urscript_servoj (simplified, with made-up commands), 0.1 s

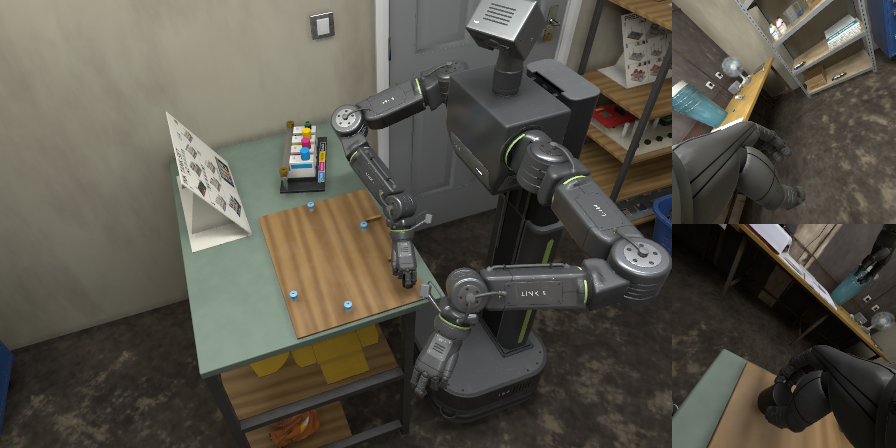R joints 74 15 -112 112 39 -42 44, 337 108 51, 0 0 -100, 27 96 0, 25, tips 13 18 104, 20 56 105, 5 56 105, -8 34 51, -18 34 46. L joints 98 90 -100 111 57 -68 62, 472 488 230, 0 0 -100, -82 -57 0, 39, tips 13 -13 105, 20 -65 106, 6 -65 105, -9 -34 56, -18 -33 50. Torso joints 760. Base. Camera 733 930 1127, -18 -70 -69, -95 31 -7
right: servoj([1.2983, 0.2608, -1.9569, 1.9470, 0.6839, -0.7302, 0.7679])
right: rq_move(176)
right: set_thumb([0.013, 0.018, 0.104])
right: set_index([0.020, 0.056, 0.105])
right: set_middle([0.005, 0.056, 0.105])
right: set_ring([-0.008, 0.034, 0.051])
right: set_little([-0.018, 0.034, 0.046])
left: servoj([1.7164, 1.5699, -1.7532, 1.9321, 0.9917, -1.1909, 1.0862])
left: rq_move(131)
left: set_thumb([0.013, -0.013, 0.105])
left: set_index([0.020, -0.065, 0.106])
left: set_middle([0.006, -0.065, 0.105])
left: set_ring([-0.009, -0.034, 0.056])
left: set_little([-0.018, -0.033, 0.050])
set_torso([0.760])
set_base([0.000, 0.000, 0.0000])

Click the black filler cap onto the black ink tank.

right: servoj([1.3804, 0.3583, -1.9279, 1.9749, 0.7638, -0.7340, 0.7839])
right: rq_move(221)
right: set_thumb([0.014, 0.034, 0.101])
right: set_index([0.019, 0.049, 0.104])
right: set_middle([0.005, 0.048, 0.102])
right: set_ring([-0.008, 0.034, 0.049])
right: set_little([-0.018, 0.033, 0.045])
left: servoj([1.7172, 1.5694, -1.7525, 1.9329, 0.9918, -1.1930, 1.0865])
left: rq_move(130)
left: set_middle([0.006, -0.066, 0.105])
left: set_ring([-0.009, -0.033, 0.056])
left: set_little([-0.018, -0.033, 0.049])
set_base([0.000, 0.000, 0.0002])
